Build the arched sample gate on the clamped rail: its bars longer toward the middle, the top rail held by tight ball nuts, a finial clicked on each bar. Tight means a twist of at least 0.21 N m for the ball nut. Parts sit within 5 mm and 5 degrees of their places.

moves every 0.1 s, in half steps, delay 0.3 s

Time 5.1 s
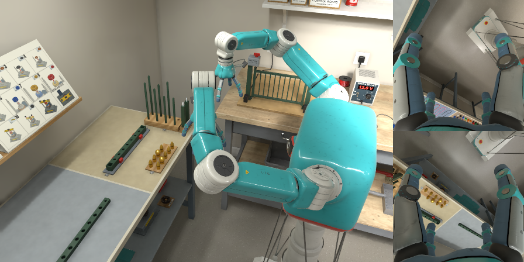C536 R523677555501600500459500409126t500427623i572500623m500572623r428500623e587637587 L498675471500600501541499591126t500573623i573500623m500427623r427500623e507651406

B521510497
B529510490
B537509485
L503496503 B545508484
B552508485
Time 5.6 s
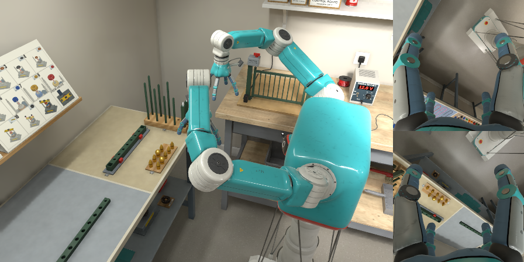C536 R518676556501600500460500408126t500427623i572500623m500572623r428500623e580637590 L494675472499600501540499592126t500573623i573500623m500427623r427500623e501651408

B558507485
B562506486
B565506486
B568505488
B570504488
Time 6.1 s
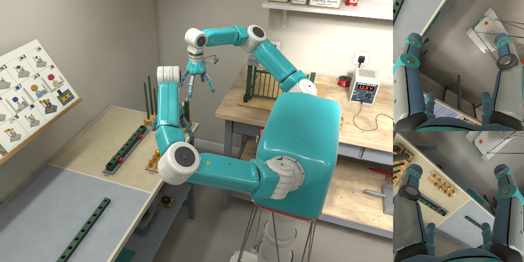C536 R488677566501600500462500408126t500427623i572500623m500572623r428500623e547637602 L466675482500600501538499593126t500573623i573500623m500427623r427500623e473651418

B569503489
B569503491
B566503493
B563502493
B558502492
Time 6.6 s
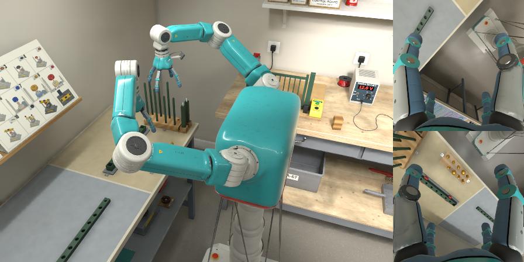C536 R456677577501600500463500407126t500427623i572500623m500572623r428500623e517637613 L435675493500600501536499593126t500573623i573500623m500427623r427500623e446651428

B553502494
B547502494
B538502492
B530502490
B522502489
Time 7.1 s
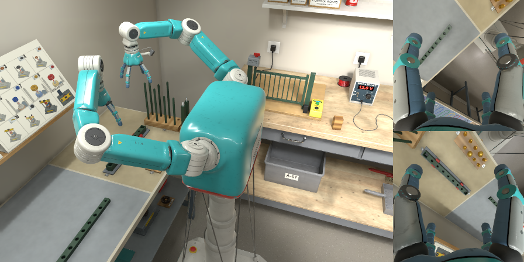C536 R424677587501600500466500406126t500427623i572500623m500572623r428500623e484637624 L405675502500600501534499594126t500573623i573500623m500427623r427500623e417651437

B514502489
hold
hold
hold
hold
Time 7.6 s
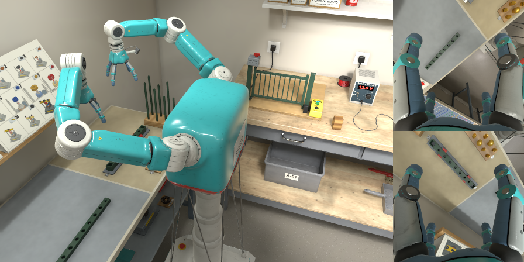C536 R409677592501600500466500406126t500427623i572500623m500572623r428500623e470637629 L391675507500600501534499594126t500573623i573500623m500427623r427500623e403651442

hold
hold
hold
hold
hold
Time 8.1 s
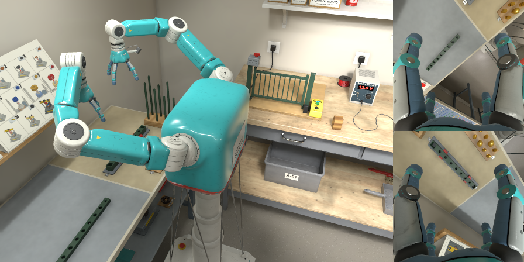C536 R410677593501600500464500407126t500427623i572500623m500572623r428500623e471637630 L390675508500600501535499594126t500573623i573500623m500427623r427500623e402651444

hold
R509500527500484500500t500506500i494500500m500494500r506500500 L496518482500482500500t500494500i494500500m500506500r506500500e510492472 B500500500
R520504556500468500500t500512500i488500500m500488500r512500500 L491538460500462500500t500488500i488500500m500512500r512500500e521488444
R528506581500454500500t500511500i489500500m500489500r511500500 L486554441500446500500t500488500i488500500m500512500r512500500e525496428
R530508597500444500500t500509499i490500499m500490499r510500499 L482564434500436500500t500491500i489500500m500511500r511500500
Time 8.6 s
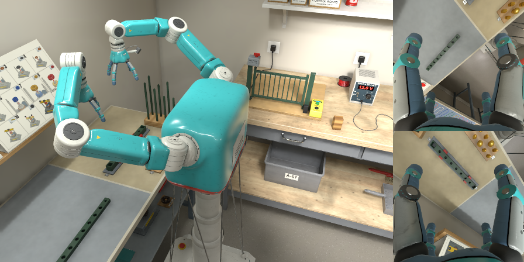C536 R411677593501600500466500406126t500428623i572500623m500572623r428500623e472637631 L390676508500600501534499594126t500572623i573500623m500427623r427500623e403651441

R532510604500440500500t500506500i490500500m500490500r510500500 L480570428500432500500t500494500i489500500m500511500r511500500
R533512606502438501500t500505500i489500500m500489500r511500500 L480572428500432500500t500495500i489500500m500511500r511500500
R533510606502438501500t500505500i488500500m500488500r512500500 L482572429500432500500t500495500i489500500m500511500r511500500
R535510607500438500500t500506500i489500500m500489500r511500500 L482572427499432502500t500494500i489500500m500511500r511500500
R534508604500438500500t500508500i496500500m500496500r504500500 L480570428499432502500t500493500i496500500m500504500r504500500
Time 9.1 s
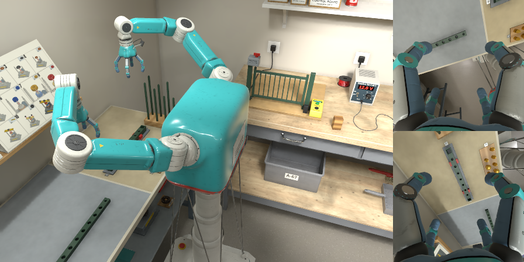C536 R417680615501600499507499400101t500442623i556500623m500556623r444500623e481642643 L386691493500600501486499599100t500558624i556500624m500444624r444500624e408653426

R531510605502436501500t500508500i495500500m500495500r505500500 L480570428500432500500t500492500i495500500m500504500r505500500
R531510605502436501500t500509500i497500500m500497500r503500500 L480570428500432500500t500491500i496500500m500504500r504500500
R533510606500438500500t500508500i482500497m500482497r518500497 L480570428500432500500t500498500i492500499m500508499r508500499
R533510606500438500500t500501500i499500500m500499500r501500500 L480572428500432500500t500481496i468500490m500532490r532500490
R533510602502440501500t500501500 L479572430500432500500t500496499i495500499m500505499r505500499
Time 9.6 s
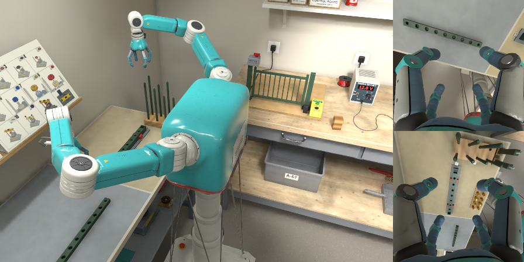C536 R426683647501600500565500424077t500453623i544500623m500544623r456500623e496650656 L380713472500600500425499566077t500547624i544500624m500456624r456500624e417661408

R526508584502448501500 L479572430500432500500t500501500i508500501m500492501r492500501
R519504563500462500500 L480570428500432500500t500506502
R511500534500478500500 L480570428500432500500t500503501
L479568430500436500500
R503498499 L484558441498444499500
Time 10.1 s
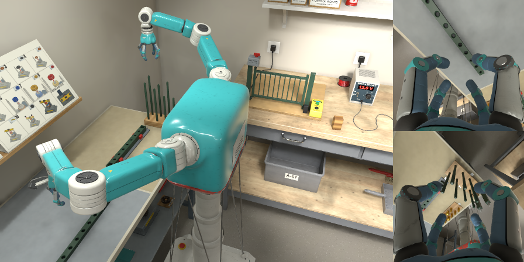C536 R433686671500600500593500463069t500458623i540500623m500540623r460500623e501654659 L375731454500600500401500514055t500538622i531500622m500469622r469500622e423665401

L489544455498456499500
L494524476499476502500
hold
L501498498
hold
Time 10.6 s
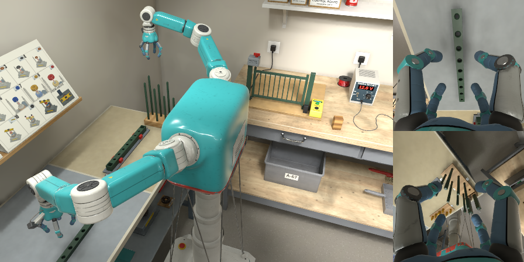C536 R435687676500600500596500472070t500458623i542500623m500542623r458500623e502655660 L370748437501600500408501460068t500541623i540500623m500459623r460500623e425669398

L503496499500500500500
hold
R503494499
L500498500
L500498500
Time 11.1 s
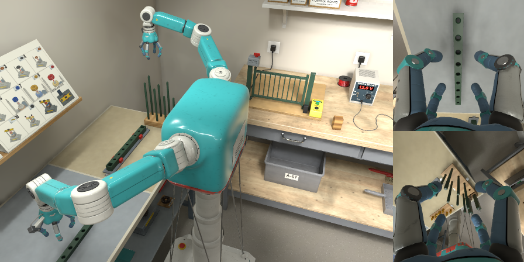C536 R435687676500600500596500472070t500458623i542500623m500542623r458500623e502655660 L370749436500600500409500457068t500541623i541500623m500459623r460500623e425669398

hold
hold
R498510493500488500500t500509500i491500500m500491500r509500500
R494522487500474500500t500512500i488500500m500488500r512500500
R492530482500468500500t500512500i488500500m500488500r512500500
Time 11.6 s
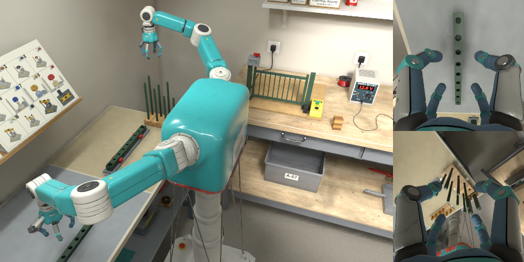C536 R435686676500600500596500472070t500458623i542500623m500542623r458500623e502655659 L370749436500600500409500457068t500541623i541500623m500459623r460500623e425669398

R492532482500466500500t500512500i487500500m500487500r513500500e504504501
R492534482502466501500t500507498i491500497m500491497r509500497e501506503
R494532483502466501500t500521491i471500486m500471486r529500486
R494532483500466500500t500504499i495500499m500495499r505500499
R491534484500466500500t500514493i480500490m500480490r520500490
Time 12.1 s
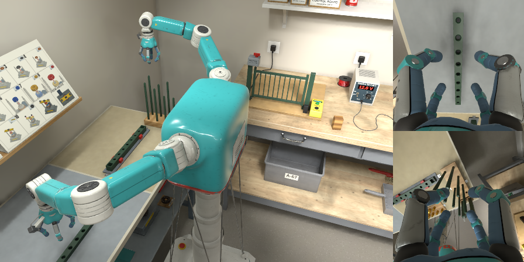C536 R432694672500600500600500497039t500474623i527500624m500527624r473500624e502656660 L370749436500600500409500458068t500541623i541500623m500459623r460500623e425670398

R492534482500466500500t500493504i509500506m500509506r491500506
R492532482500466500500t500492504i510500505m500510505r490500505
R493532485500472500500t500490505
R495530490500480500500
R500516496499490502500i503500501m500503501r497500501
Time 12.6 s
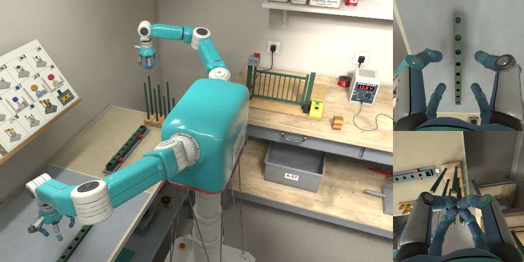C536 R430704667500600500596499529014t500485620i512500619m500512619r488500619e502660661 L370749436500600500409500458068t500541623i541500623m500459623r460500623e425670398

hold
R503496499500500500500
hold
R501500498t500504500i496500500m500496500r504500500
R503512499t500505500i495500500m500495500r505500500
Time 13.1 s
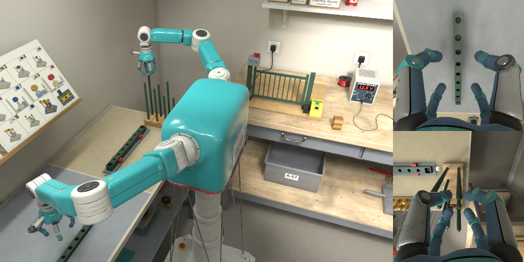C536 R429709665500600500591500541030t500478623i522500623m500522623r478500623e501662662 L370749436500600500409500458068t500541623i541500623m500459623r460500623e425670398

R504526500t500505500i495500500m500495500r505500500
R504538501t500505500i495500500m500495500r505500500
R504544500t500505500i495500500m500495500r505500500
R503536499t500505500i495500500m500495500r505500500
R502526501t500505500i495500500m500495500r505500500
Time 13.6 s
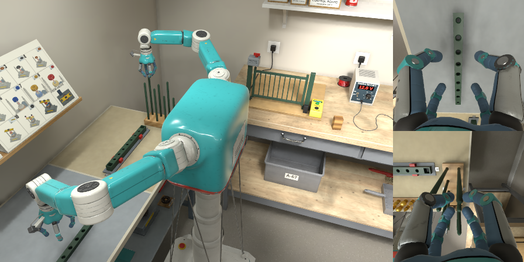C536 R429713665500600500591500540021t500483623i517500623m500517623r483500623e502663662 L370749436500600500409500458068t500541623i541500623m500459623r460500623e425670398

R503512499t500505500i495500500m500495500r505500500
Rt500505500i494500500m500494500r506500500
Rt500501499i497500499m500497499r502500499
R500494500t500508495i488500493m500487493r512500493
R500476500t500514490i479500485m500478485r521500485
